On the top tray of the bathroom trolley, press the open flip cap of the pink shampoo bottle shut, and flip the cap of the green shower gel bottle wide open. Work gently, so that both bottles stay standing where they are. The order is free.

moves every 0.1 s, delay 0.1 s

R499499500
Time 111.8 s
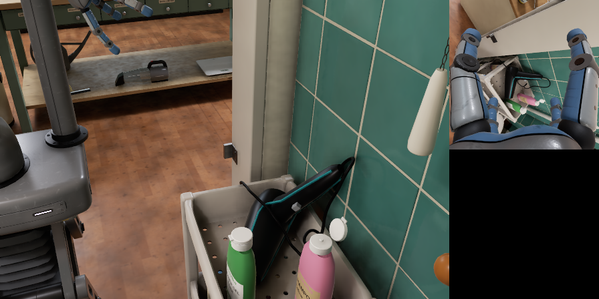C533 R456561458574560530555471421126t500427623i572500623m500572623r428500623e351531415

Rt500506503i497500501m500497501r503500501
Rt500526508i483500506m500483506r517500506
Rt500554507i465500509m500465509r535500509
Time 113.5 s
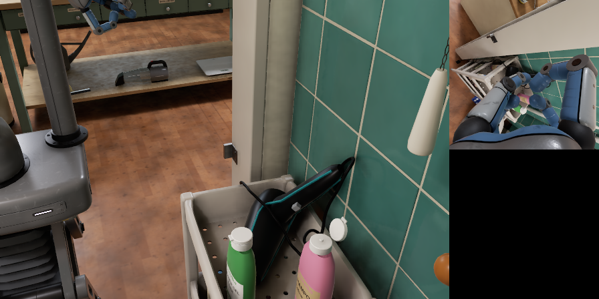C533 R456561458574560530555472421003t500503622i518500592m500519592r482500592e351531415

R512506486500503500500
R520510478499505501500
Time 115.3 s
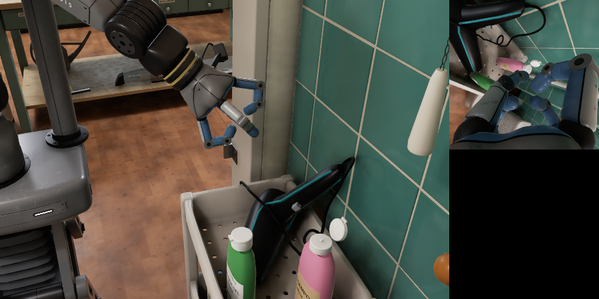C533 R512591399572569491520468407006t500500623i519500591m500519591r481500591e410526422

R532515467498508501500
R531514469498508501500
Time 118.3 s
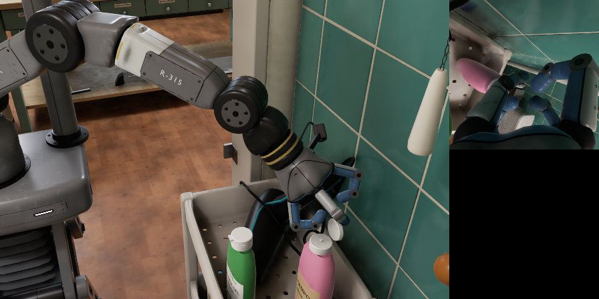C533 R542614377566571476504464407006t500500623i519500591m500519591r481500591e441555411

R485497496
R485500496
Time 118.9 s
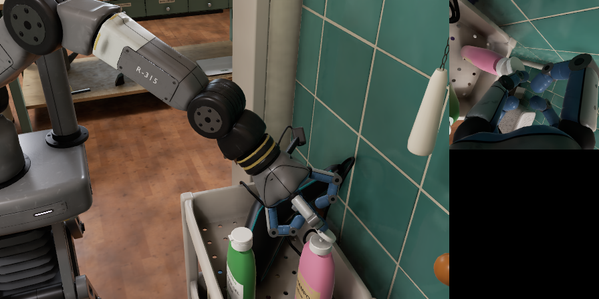C533 R534614373566571476504464407006t500500623i519500591m500519591r481500591e436548410

R497508500
R498506500
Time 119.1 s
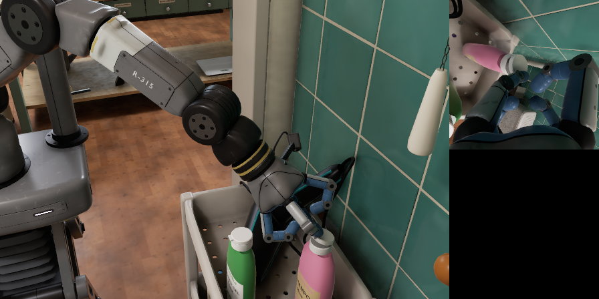C533 R533617373566571476504464407006t500500623i519500591m500519591r481500591e436548409

R499503501
hold
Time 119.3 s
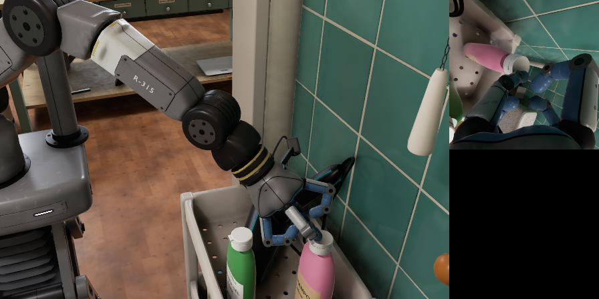C533 R533618373566571476504464407006t500500623i519500591m500519591r481500591e437549409

hold
hold
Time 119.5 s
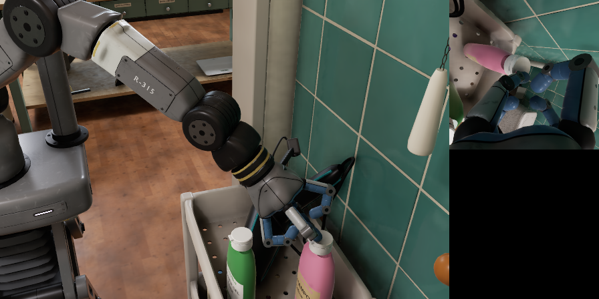C533 R533618373566571476504464407005t500502622i519500591m500519591r481500591e437549409

R497490500t500498502
R495482500500499500500t500497502
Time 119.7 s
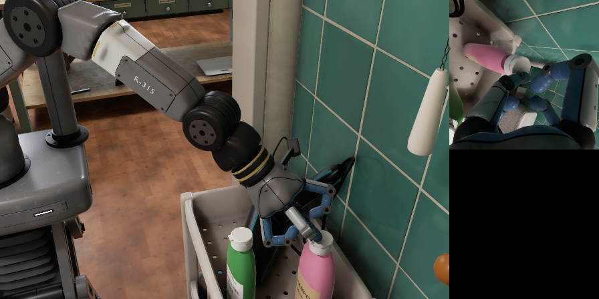C533 R533618373566571476504464407005t500501622i519500591m500519591r481500591e437549409

R492484500497494501500t500499501
R488491500493488503500
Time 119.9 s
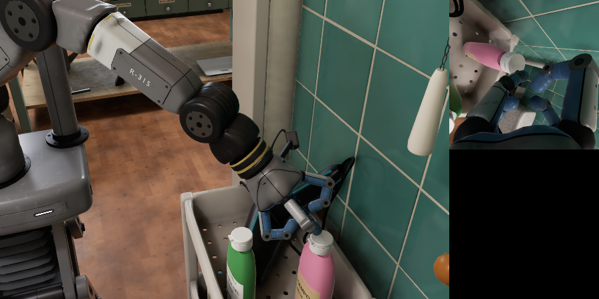C533 R532614373566571476506464407007t500499624i519500591m500519591r481500591e435547410

R485495500490485504500t500501499
R484496500490485504500
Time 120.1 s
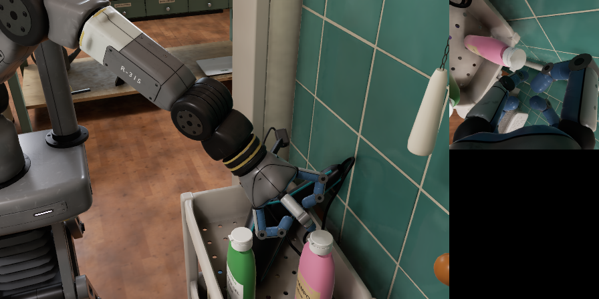C533 R529613373567571479517458411007t500499624i519500591m500519591r481500591e433545409

R483496500490485504500
R483497500490485504500
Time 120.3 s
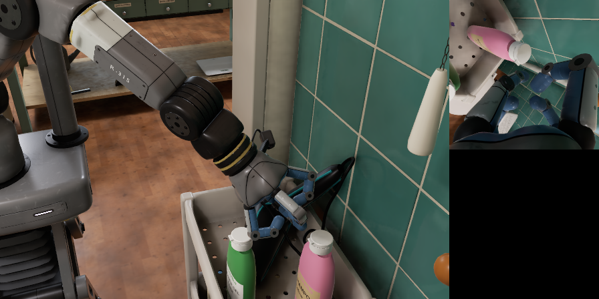C533 R526613373567572481528452417006t500500623i519500591m500519591r481500591e431543409

R483498500490485504500
R484498501490485505500
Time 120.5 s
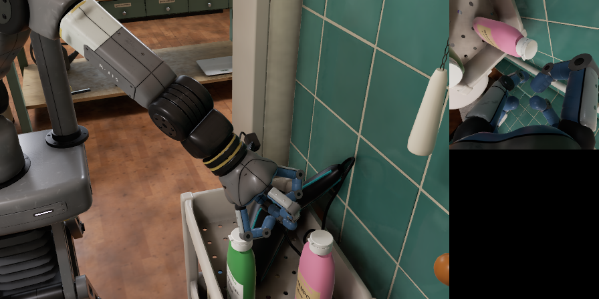C533 R522612373567573483538447424006t500500623i519500591m500519591r481500591e429541409

R484499501491485505500
R483500500491485505500
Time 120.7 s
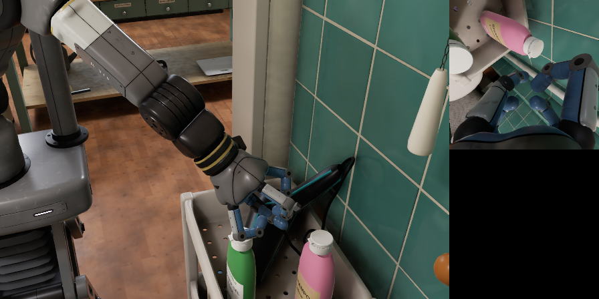C533 R519612373566574485549443434006t500500623i519500591m500519591r481500591e427539409

R483500500490485504500
R484501501490485504500
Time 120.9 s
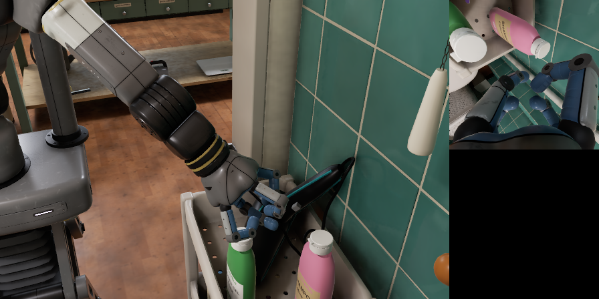C533 R516613373565575487558441444006t500500623i519500591m500519591r481500591e425538408

R484502501490485505500
R484502500490484505500
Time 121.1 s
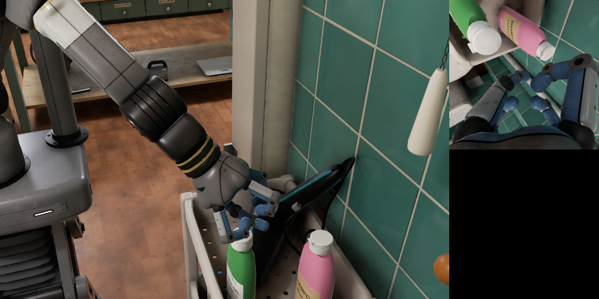C533 R512613373564576488565439456006t500500623i519500591m500519591r481500591e423537408

R484503500491485504500
R484504501491485504500
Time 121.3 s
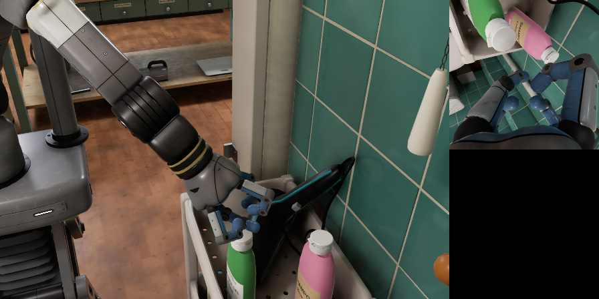C533 R509614373562578490572438469006t500500623i519500591m500519591r481500591e422536408

R484503501490485505500
R484503501490485505500
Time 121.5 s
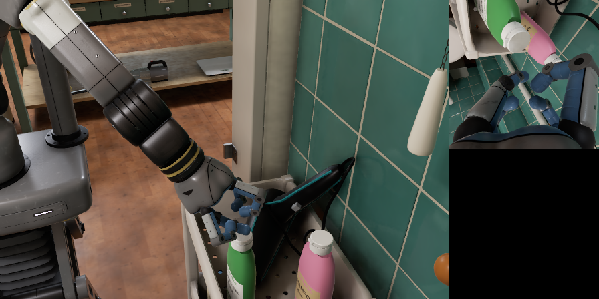C533 R506615373561579492577439482006t500500623i519500591m500519591r481500591e421535408

R485504501491485504500
R486503500492487503500
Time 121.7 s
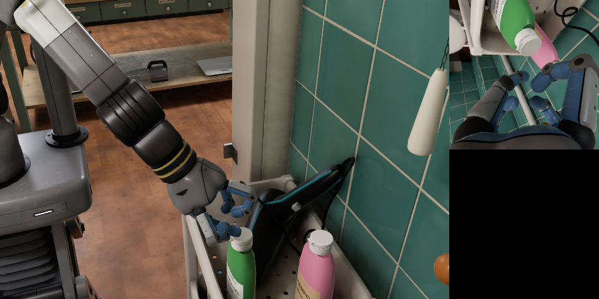C533 R502616373559581492581441495006t500500623i519500591m500519591r481500591e420534408

R491501500495493502500
R496500501498498501500
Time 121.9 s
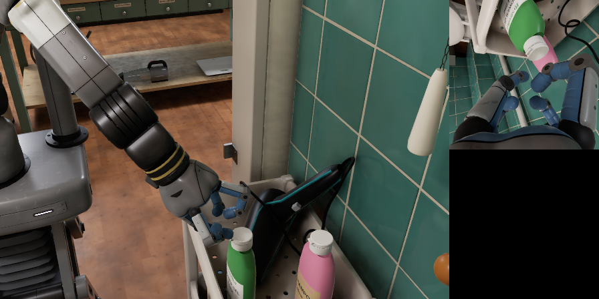C533 R500617373558581493582443506006t500500623i519500591m500519591r481500591e418533408

hold
hold
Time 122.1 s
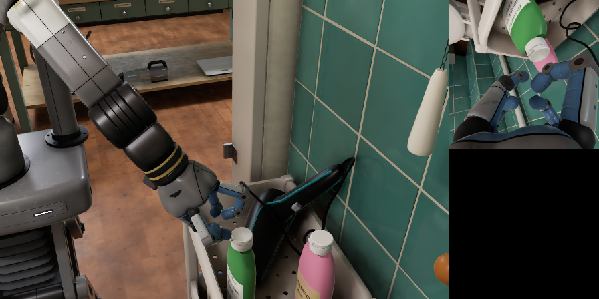C533 R500617373557582493582443507006t500500623i519500591m500519591r481500591e418533408

R491503506
R483507511
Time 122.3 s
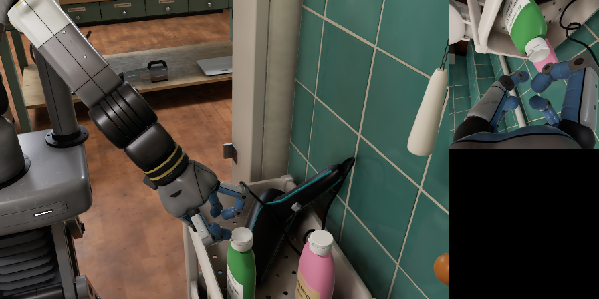C533 R499618374557582493582443507006t500500623i519500591m500519591r481500591e418533408

R482509513
R485511513
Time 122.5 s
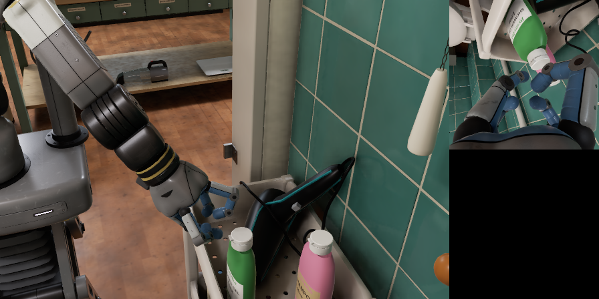C533 R496620376557582493582443507006t500500623i519500591m500519591r481500591e417532409

R497514508
R509516503500500501500
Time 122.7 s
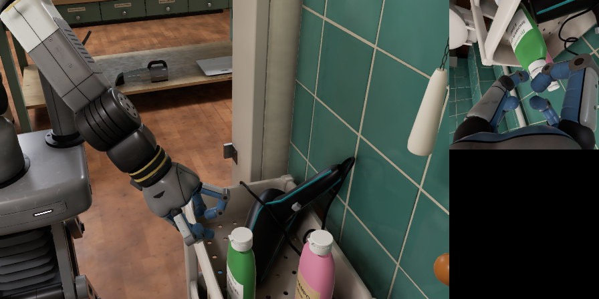C533 R493623379557582493582443507006t500500623i519500591m500519591r481500591e416531410

R513511501
R512505502
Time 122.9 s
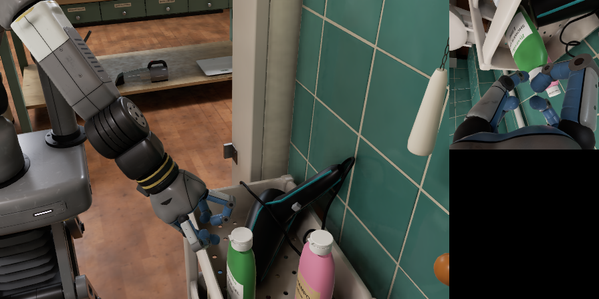C533 R496626379556582493583444507006t500500623i519500591m500519591r481500591e419533409

R508500502
R505498502
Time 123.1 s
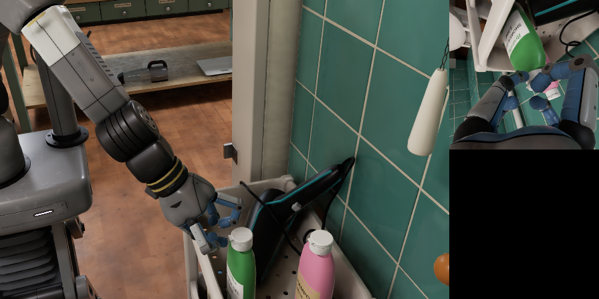C533 R499627379556582493583444507006t500500623i519500591m500519591r481500591e421535409

R502496501
R500495500
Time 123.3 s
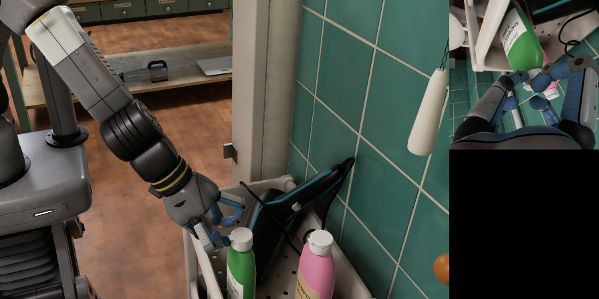C533 R500627380556582493583444507006t500500623i519500591m500519591r481500591e422535409

R499495500
R499495500
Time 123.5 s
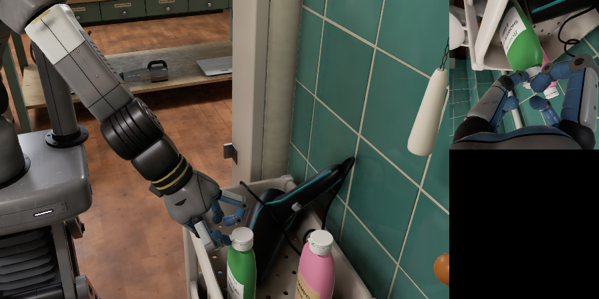C533 R500626379556582493583444507006t500500623i519500591m500519591r481500591e422535409

R499494500
R498492500t500501500
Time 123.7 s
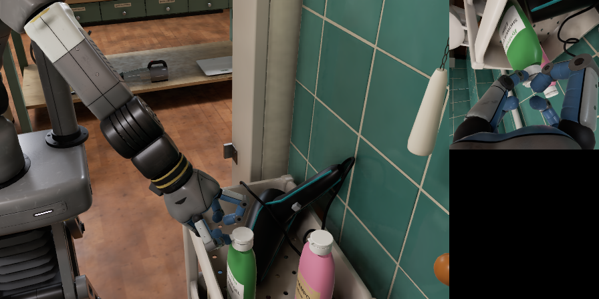C533 R500625379556582493583444507007t500499623i519500591m500519591r481500591e422535409

R499490500
R501488501
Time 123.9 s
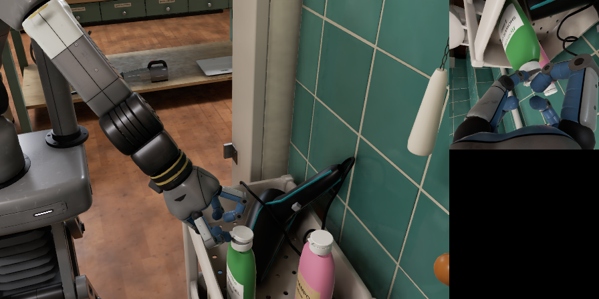C533 R500624379556582493583444507006t500500623i519500591m500519591r481500591e421534409

R504486502
R506486502
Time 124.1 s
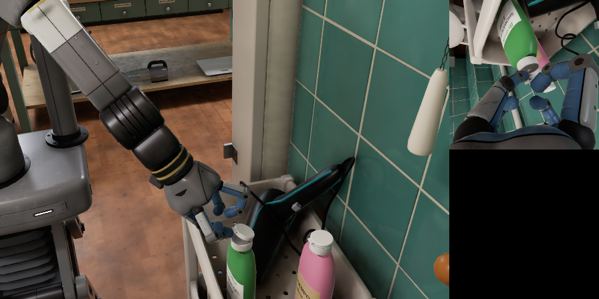C533 R501621379556582493583444507006t500500624i519500591m500519591r481500591e420534410

R508488503
R510489504
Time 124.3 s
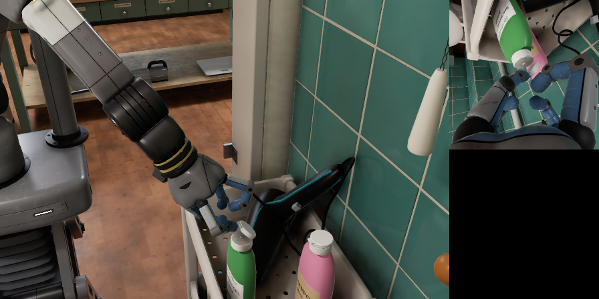C533 R503618380556582493583444507006t500500624i519500591m500519591r481500591e420533411

R512492504
R513494505
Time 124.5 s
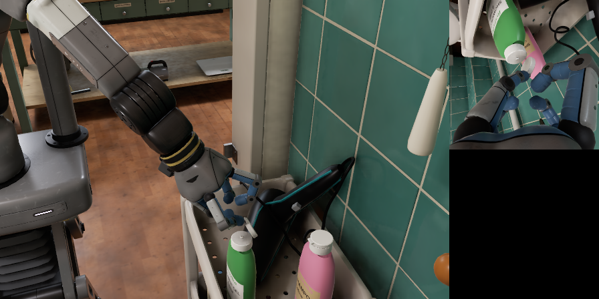C533 R505616381556582493583444507006t500500624i519500591m500519591r481500591e420534411

R513496505
R513499505
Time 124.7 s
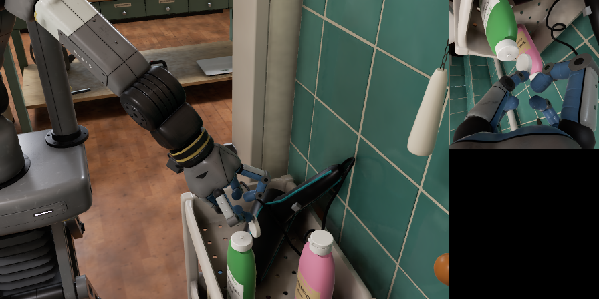C533 R509616382556582493583444507006t500500623i519500591m500519591r481500591e422534411

R513503505
R512505505
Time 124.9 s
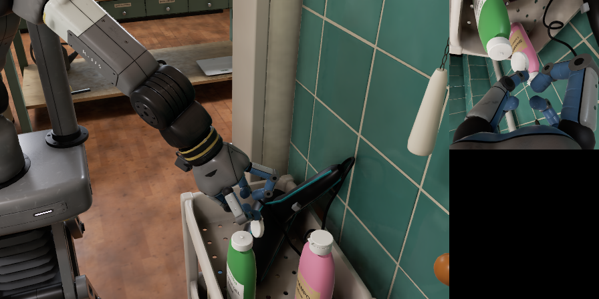C533 R513616383556582493583444506006t500500623i519500591m500519591r481500591e425537411

R510506505
R507507504
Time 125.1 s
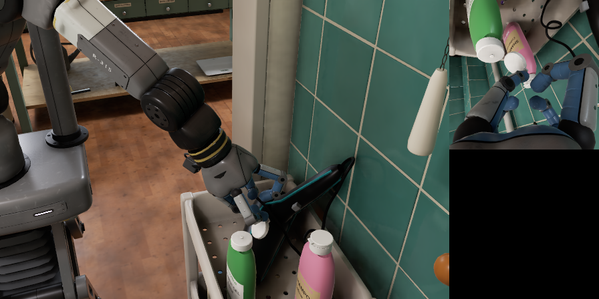C533 R515618383556582493583444506006t500500623i519500591m500519591r481500591e426538411

R504504502
hold
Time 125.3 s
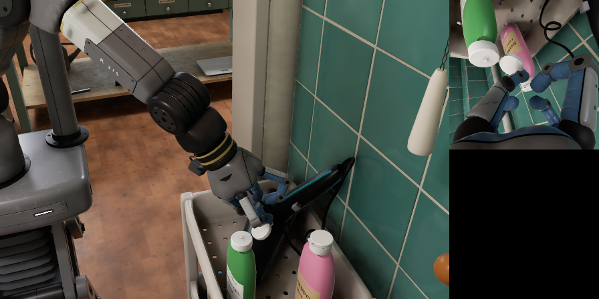C533 R516619384556582493583444507006t500500623i519500591m500519591r481500591e428539411

hold
hold
hold
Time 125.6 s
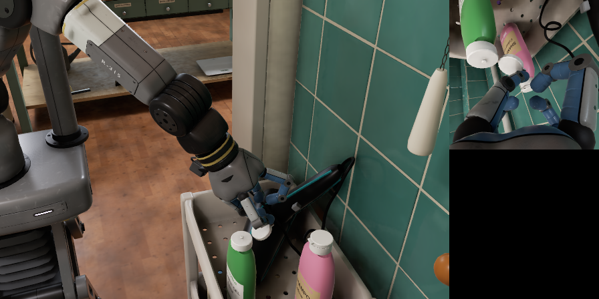C533 R517620384556582493583444507006t500500623i519500591m500519591r481500591e429539411

R492489499500499499500
R486478498
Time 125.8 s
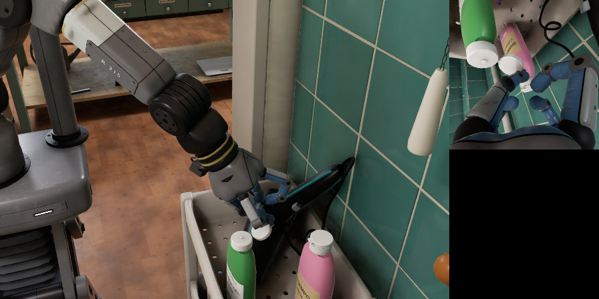C533 R516619384557582493582444507006t500500623i519500591m500519591r481500591e429539411

R481469500
R478465502
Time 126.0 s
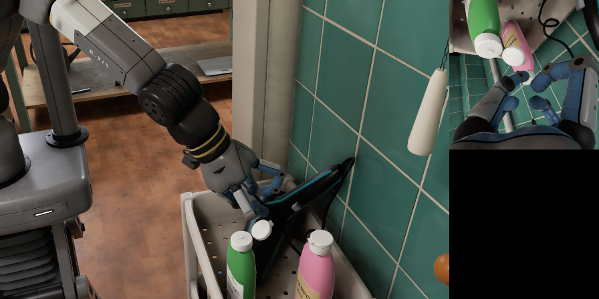C533 R513614384557582493582443507006t500500623i519500591m500519591r481500591e425537412

R475461503
R475460503
